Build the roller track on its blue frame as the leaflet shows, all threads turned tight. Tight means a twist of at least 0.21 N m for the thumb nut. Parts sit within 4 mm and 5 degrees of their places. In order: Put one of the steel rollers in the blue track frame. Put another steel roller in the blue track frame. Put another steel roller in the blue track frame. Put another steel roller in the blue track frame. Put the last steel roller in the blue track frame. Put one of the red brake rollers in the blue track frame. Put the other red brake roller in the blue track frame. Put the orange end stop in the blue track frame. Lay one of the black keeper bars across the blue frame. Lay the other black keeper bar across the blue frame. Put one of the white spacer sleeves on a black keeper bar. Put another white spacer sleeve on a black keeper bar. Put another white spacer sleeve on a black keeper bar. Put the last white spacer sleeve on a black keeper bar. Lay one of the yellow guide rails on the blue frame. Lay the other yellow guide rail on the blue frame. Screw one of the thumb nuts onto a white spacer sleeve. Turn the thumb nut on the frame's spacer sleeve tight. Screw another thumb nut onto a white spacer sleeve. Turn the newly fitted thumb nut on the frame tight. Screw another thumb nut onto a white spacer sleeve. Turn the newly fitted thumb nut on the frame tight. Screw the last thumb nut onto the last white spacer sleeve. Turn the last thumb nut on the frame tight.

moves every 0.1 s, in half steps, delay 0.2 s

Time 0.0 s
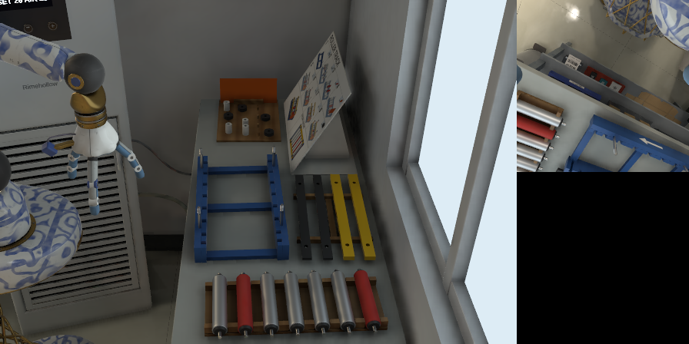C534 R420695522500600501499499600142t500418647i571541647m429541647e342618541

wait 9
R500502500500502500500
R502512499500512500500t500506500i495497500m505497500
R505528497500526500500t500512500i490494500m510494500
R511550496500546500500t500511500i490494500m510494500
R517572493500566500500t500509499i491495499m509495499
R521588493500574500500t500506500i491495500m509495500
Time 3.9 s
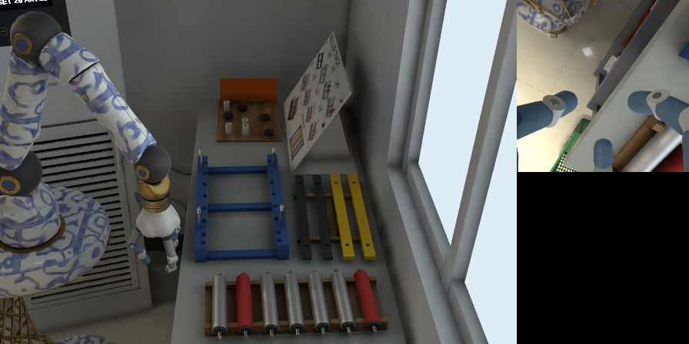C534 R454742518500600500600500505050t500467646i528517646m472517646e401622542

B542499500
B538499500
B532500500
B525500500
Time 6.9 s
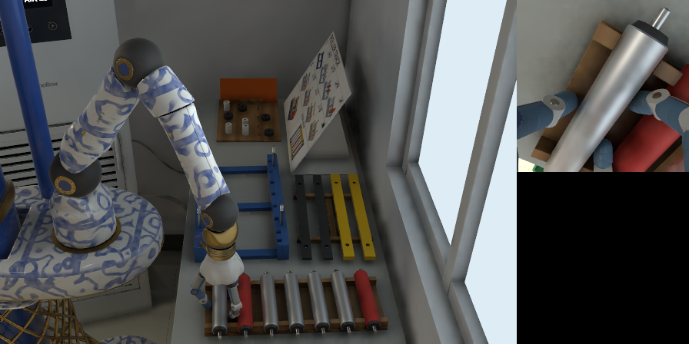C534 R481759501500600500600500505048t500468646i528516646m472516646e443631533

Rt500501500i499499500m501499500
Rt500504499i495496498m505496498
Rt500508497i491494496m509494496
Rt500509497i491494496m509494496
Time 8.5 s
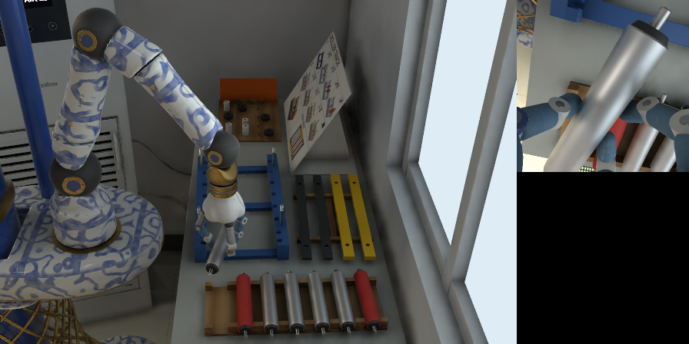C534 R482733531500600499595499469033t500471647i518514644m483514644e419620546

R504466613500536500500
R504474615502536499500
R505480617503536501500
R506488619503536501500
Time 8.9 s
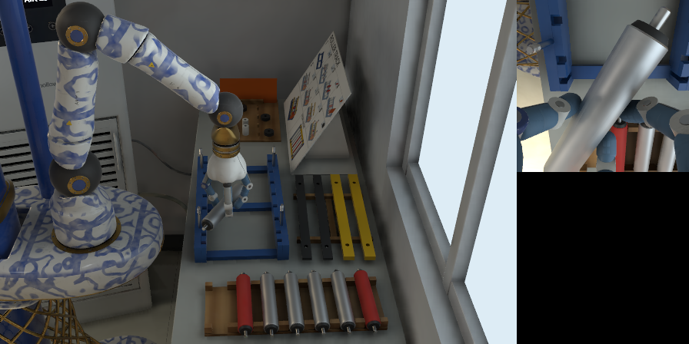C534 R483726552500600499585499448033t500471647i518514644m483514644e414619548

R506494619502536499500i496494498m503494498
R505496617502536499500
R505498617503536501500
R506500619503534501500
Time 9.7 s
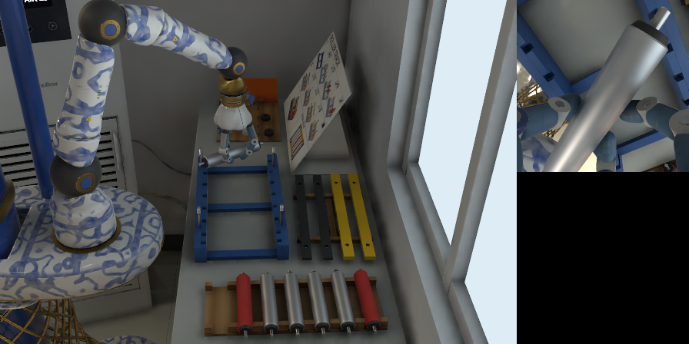C534 R485724601500600499549499413033t500471647i518514644m483514644e424624565

R505516594502540499500
R503538579503536501500
R503564565503532501500
R502584540502526499500
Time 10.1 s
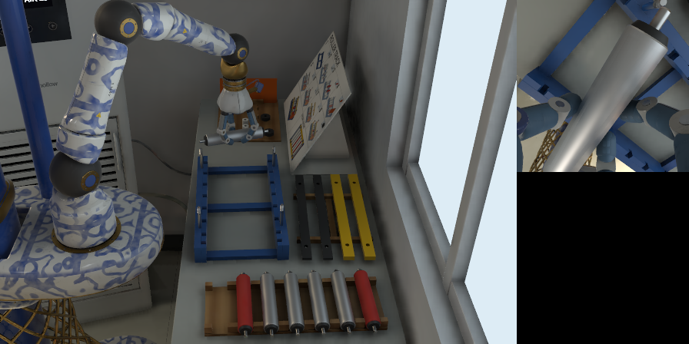C534 R486726622500600499523499403033t500471647i517513644m483514644e429630578

R502590515502520499500
R500570500
R500544496502504499500
R501520497
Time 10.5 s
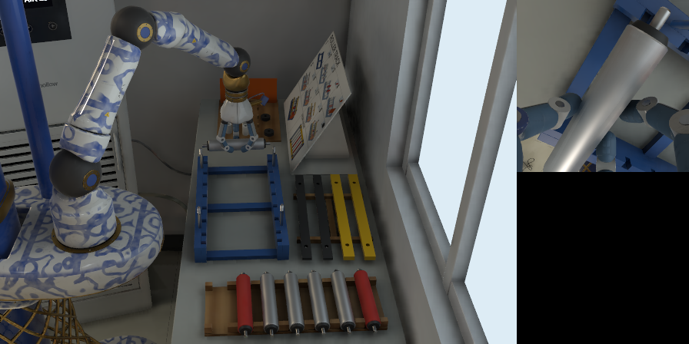C534 R486745629499600500505500400033t500471647i517513644m483514644e433637587

hold
hold
hold
Ri497493498m502493498
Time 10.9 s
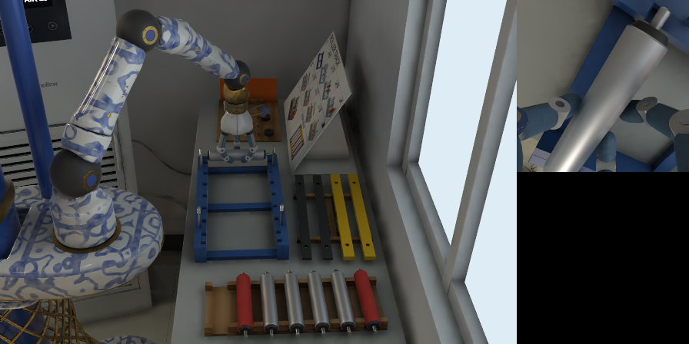C534 R486747629500600500505500400033t500471647i517513644m483514644e434638587

R499500498
R501508497i496494498m504494498
R502518496498500501500
R503524498
R502526499
R502522499
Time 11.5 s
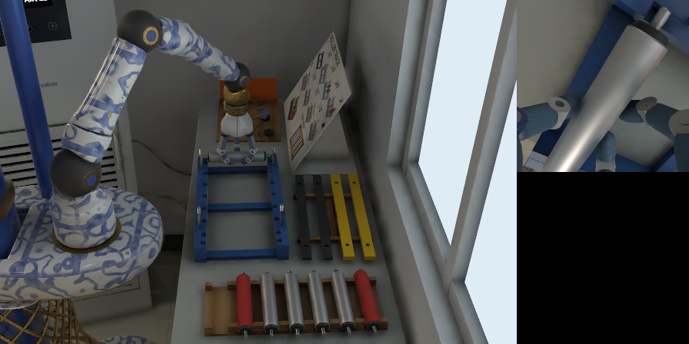C534 R486750629500600499505499400033t500470647i517513644m483513644e435639589

R500518500
R500510500
hold
hold
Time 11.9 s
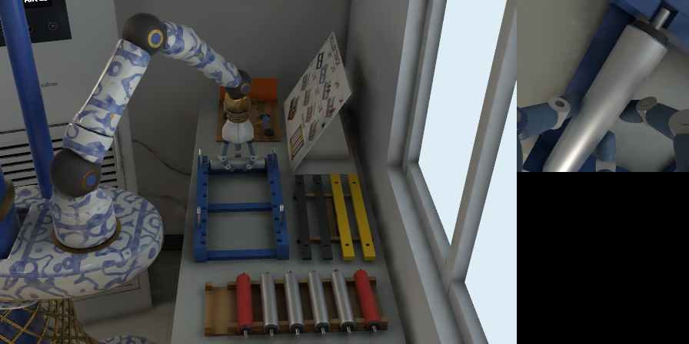C534 R487755629499600499505499400033t500471647i517513644m483513644e437641590

Rt500509497i497495498m502495498
Rt500504498i503498500m497498500
R499500498t500498500i509502502m491502502
Rt500497500i511503502m489503502
Rt500497500i511503502m489503502
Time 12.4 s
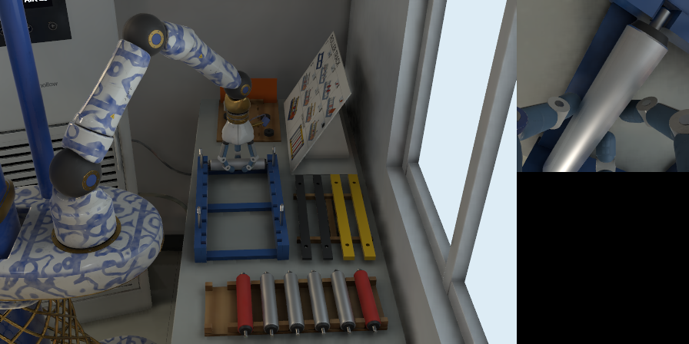C534 R487755628500600499505499400037t500469647i520514645m480514645e437641590

hold
Ri502501500m498501500
hold
R500490500
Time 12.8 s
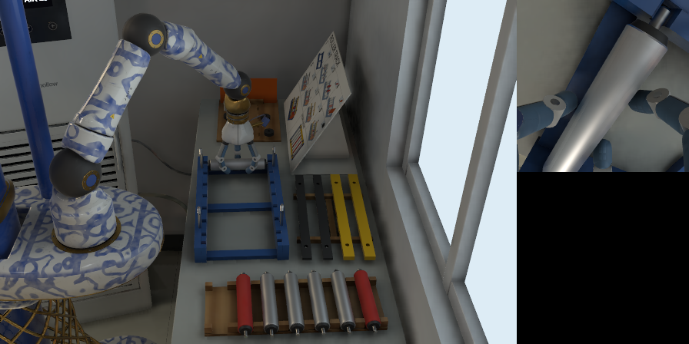C534 R487755628500600499505499400052t500467647i530517647m470517647e437641590

R500474500
R504454486500494500500
R507436459500484500500
R513436430500472500500
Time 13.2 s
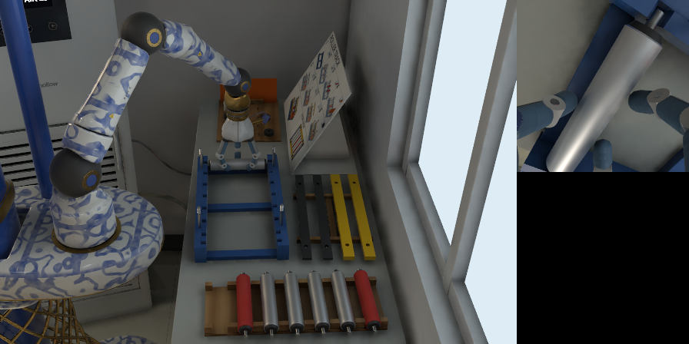C534 R487750628500600499506499400051t500466647i529517646m471517646e435639588

R517448409500464500500
R520466399498460501500
R519478392498460501500
R521486391498458501500
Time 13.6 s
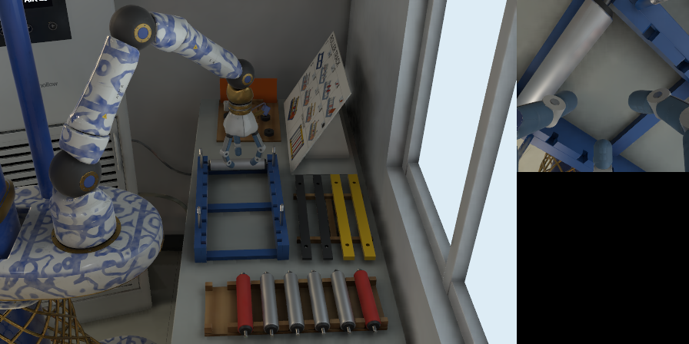C534 R490739610500600500530500405051t500466647i529517646m471517646e433631575

R523490390500452500500
R522494389500450500500
R520496390498452501500
R521498391498454501500
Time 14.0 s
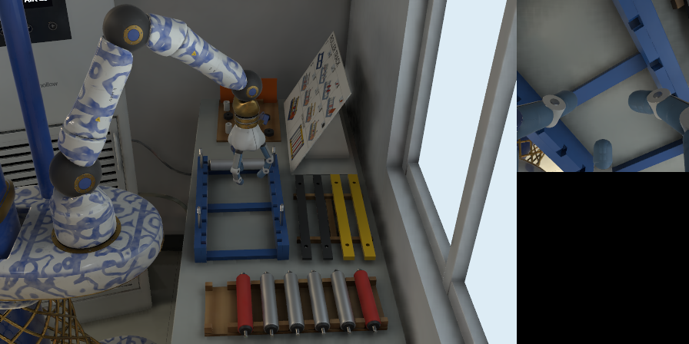C534 R494737587500600500559500419051t500466647i529517646m471517646e432627563

R523500390500454500500
R522502389500454500500
R520502390499454498500
R521504391497454499500
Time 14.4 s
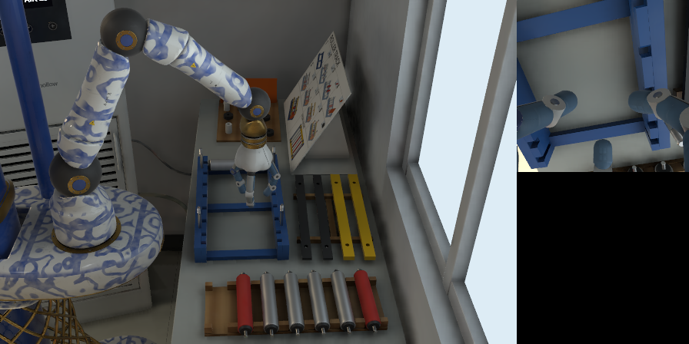C534 R498737564500600501582501443051t500466647i529517646m471517646e434626554

R521506391498454501500
R521510391500454500500
R521512391500456500500
R521512396499458498500
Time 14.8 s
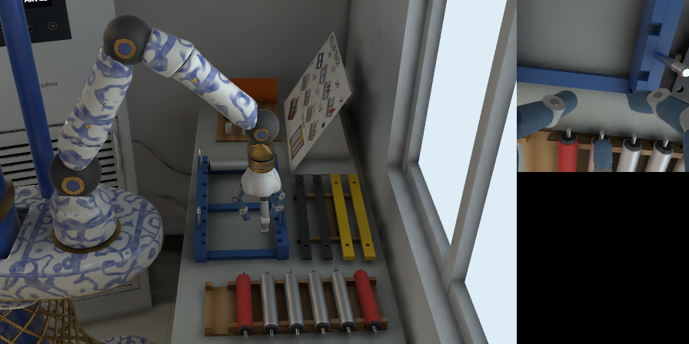C534 R503738538500600501597500477051t500466647i529517646m471517646e437627546

R520514406499462498500
R514514423500470500500
R510510448498478501500
R506506474497488499500
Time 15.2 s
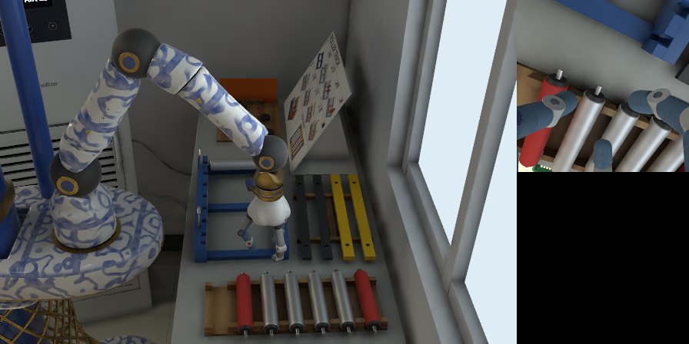C534 R506741522500600501600500500051t500466647i529517646m471517646e443630538

R501502490
hold
R500500500500500500500
hold
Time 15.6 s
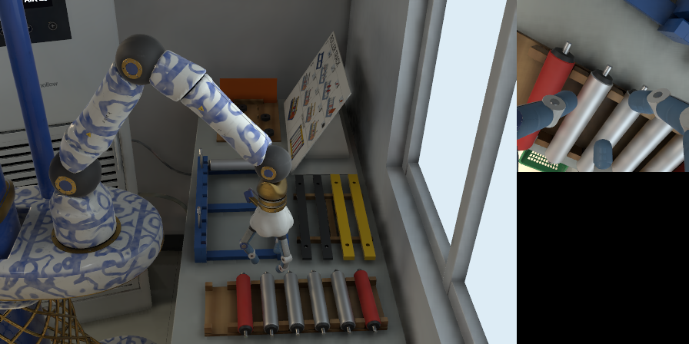C534 R507742518500600500600500505051t500466647i529517646m471517646e444631536

hold
R501502486
R502506467
R503516445
R505526433
R503536441
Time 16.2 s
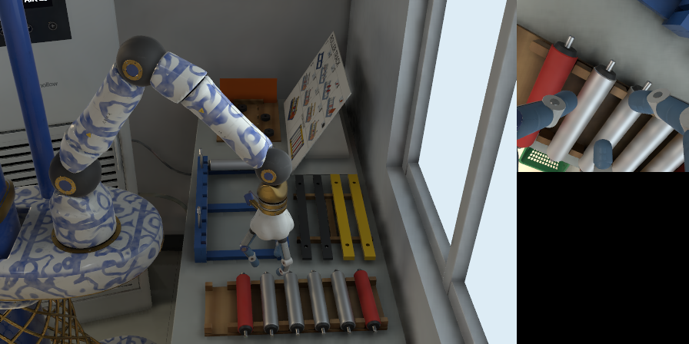C534 R507744512500600500600500505051t500466647i529517646m471517646e446632533

R504542459
R501548478
R501550490
R499544498
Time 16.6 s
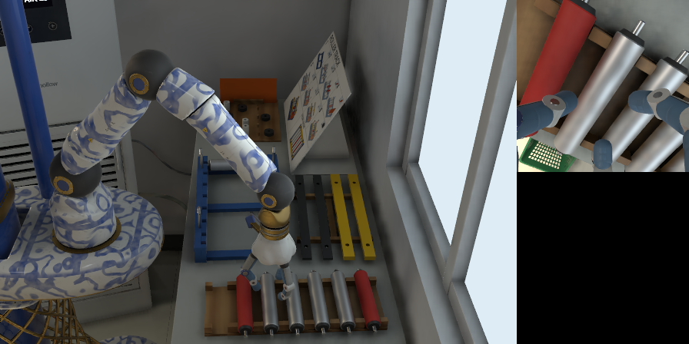C534 R508752502499600500600500505051t500466647i529517646m471517646e451637528

R498532501
R498516501
hold
R501500502
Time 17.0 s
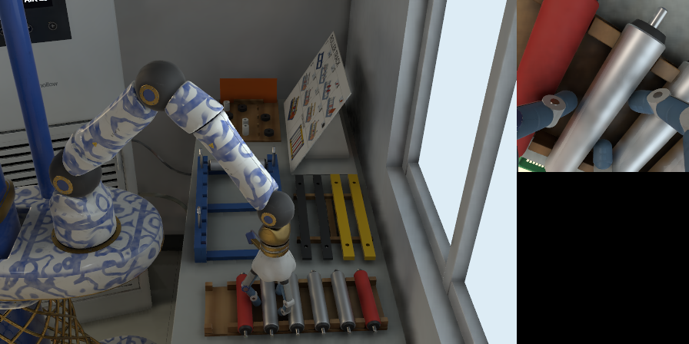C534 R508759502499600500600501505051t500466647i529517646m471517646e454640527

hold
hold
hold
hold
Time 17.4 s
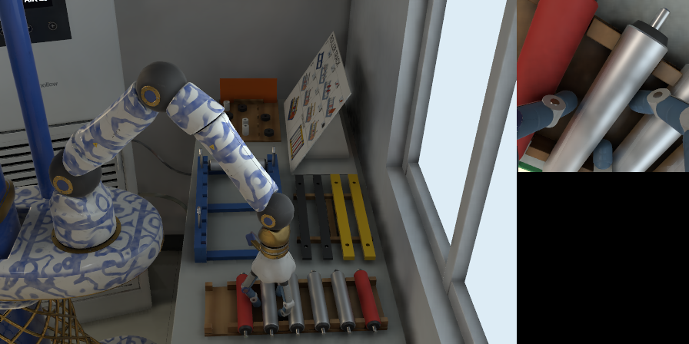C534 R508759502500600500600500505051t500466647i529517646m471517646e454640527

hold
Rt500505500i496498500m504498500
hold
Rt500505500i496498500m504498500
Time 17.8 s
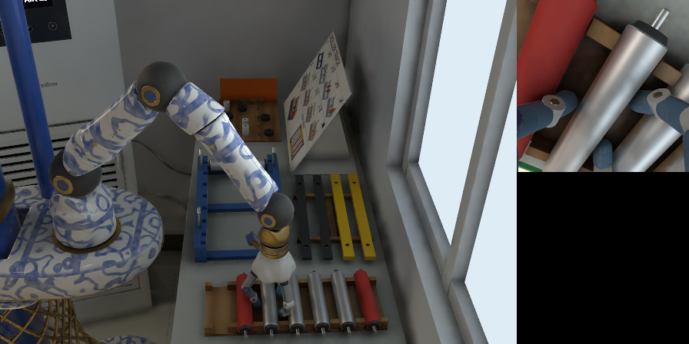C534 R508759502500600500600500505049t500467647i528516646m472516646e454640527

Rt500501500i496498500m504498500
Rt500503499i498498499m502498499
Rt500506498i494496498m506496498
Rt500510496i491494496m509494496
hold
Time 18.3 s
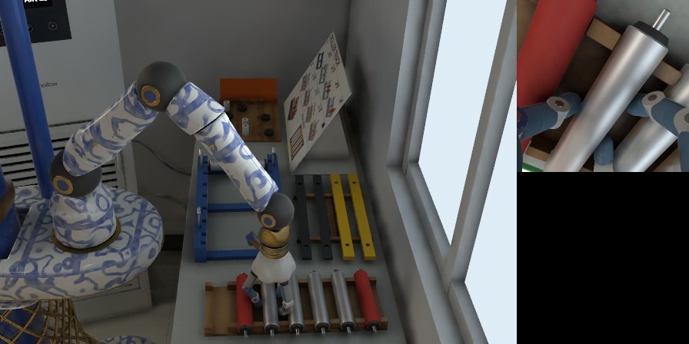C534 R508759502500600500600500505042t500470647i524515646m476515646e454640527

R500488500t500511497i493493497m506493497
R500470500i496493498m504493498
R493452511500496500500t500510497
R482438533500486500500i498492498m503493498
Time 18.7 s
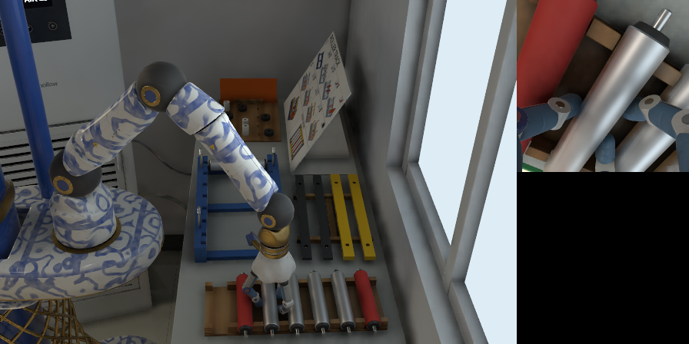C534 R508757502500600500600500505035t500471647i520514645m480514645e453639527

R471438558500476500500
R462446575500468500500i494494498m506494498
R460456587501464502500
R460466599501464502500
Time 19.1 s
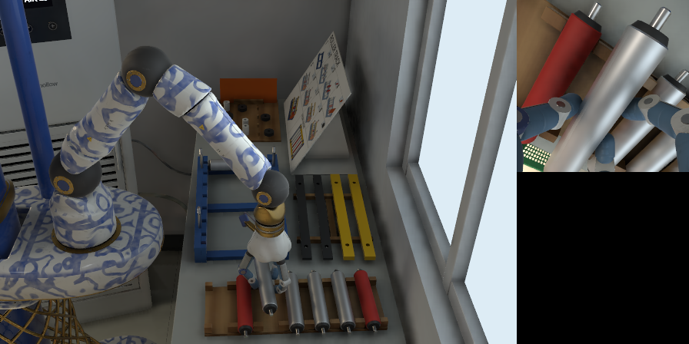C534 R504746511500600500599500517035t500471647i520514645m480514645e443631533

R465476600499464503500
R471484595501462502500
R478490591501460502500
R479492593500458500500
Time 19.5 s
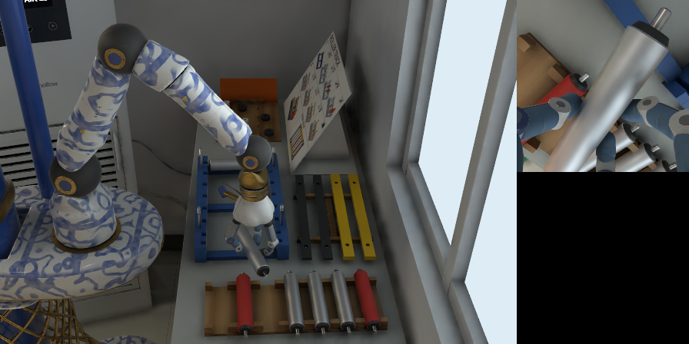C534 R495740533500600500589500546034t500471647i518514645m482514645e433625540

R479494600500458500500
R479496604503460501500
R481500608503460501500
R480500610501460502500
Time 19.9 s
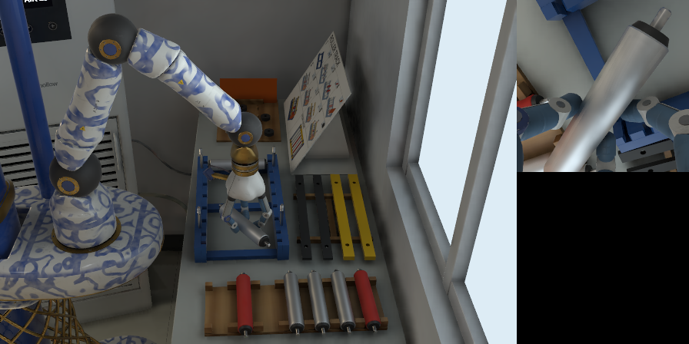C534 R491739554500600499571500570033t500471647i518514645m482514645e429623545

R479498609500460500500
R482498605502460499500
R485500598503460501500
R488502592501460502500
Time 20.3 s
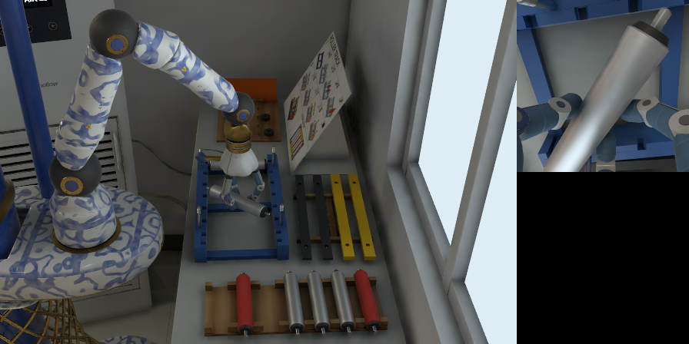C534 R487739576500600499548500588033t500471647i518514645m482514645e430624551

R492502595500462500500
R492504603502464499500
R497510608503466501500
R503514606503464501500
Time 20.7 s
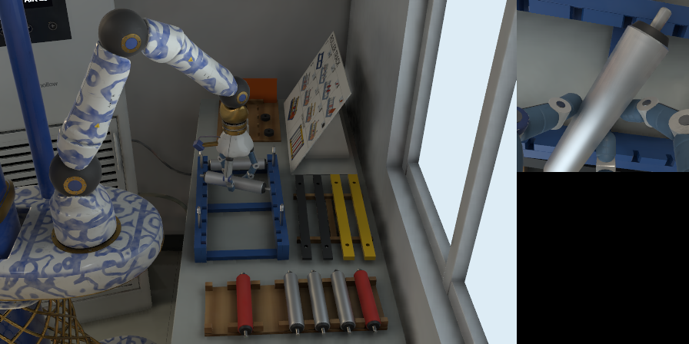C534 R485739594500600499525501597033t500471647i518514645m482514645e435627557

R508522595502466499500
R507534577502472499500
R506538552502482499500
R505536525
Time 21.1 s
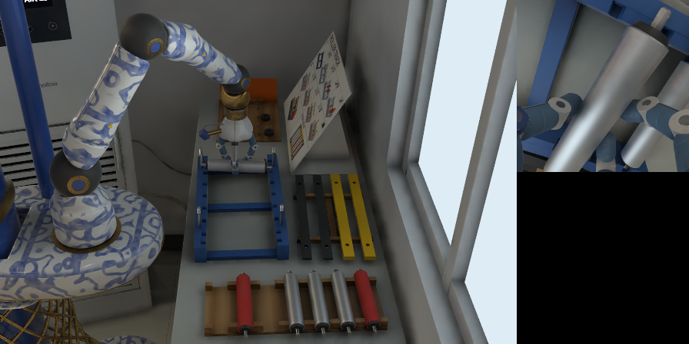C534 R486745617499600500498500600033t500471647i518514645m482514645e444634567

R501526506
hold
R499500498500500500500
hold
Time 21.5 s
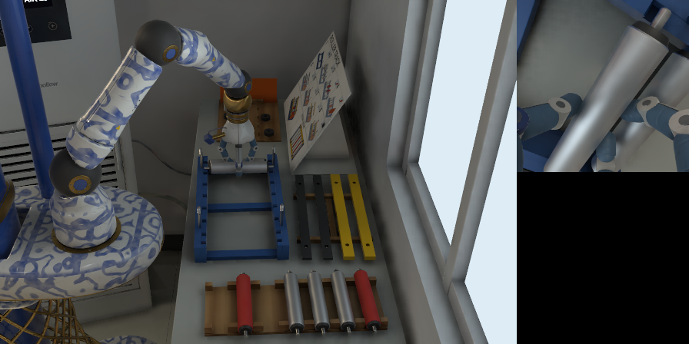C534 R487751620500600500495500600033t500471647i518514645m482514645e447637570

hold
R499508498
R499518498
R499522498
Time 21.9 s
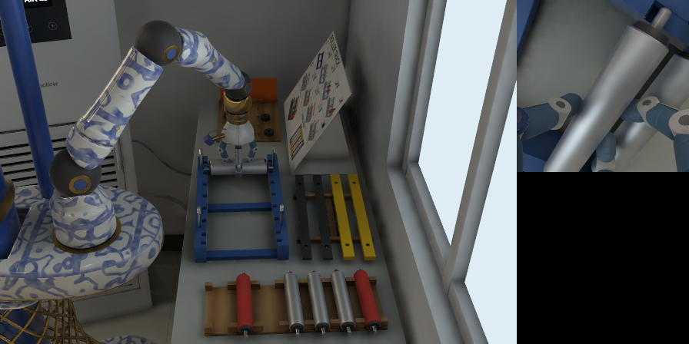C534 R487750620500600500495500600033t500471647i518514645m482514645e447637570

R499520498
R497512499
hold
R500498500
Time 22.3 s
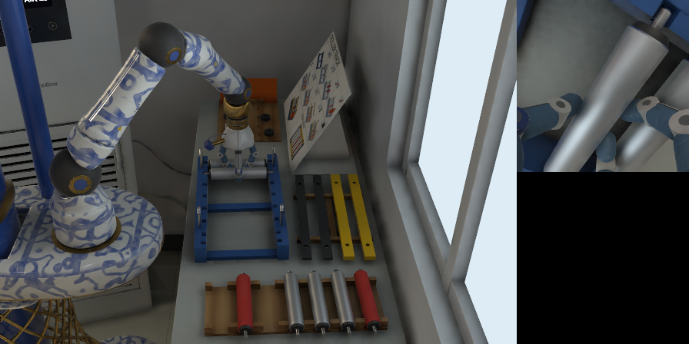C534 R487755620500600500495500600033t500471647i518514645m482514645e449639571

hold
R500500500i496494497m504494497
Rt500506498i500496499m500496499
Rt500500499i506500500m494500500
Rt500496500i510502502m490502502
